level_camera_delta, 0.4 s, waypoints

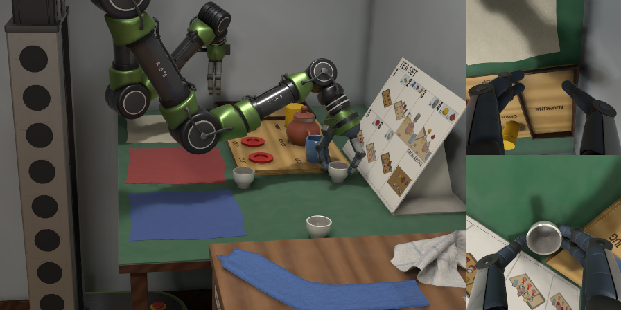R 281 722 1800, 0 100 0, -83 0 56, 45, tips 0 -31 146, 12 31 147, -12 31 147. L -40 660 2288, 0 100 0, 8 0 100, 59, tips 0 39 145, 12 -38 147, -12 -38 146. Base. Camera 763, 1 36 93, 100 -2 0

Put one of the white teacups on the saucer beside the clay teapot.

R500495500500500500484t500509498i500493499m500493499 L500500500500500500501t500500500i500500500m500500500 B500500500
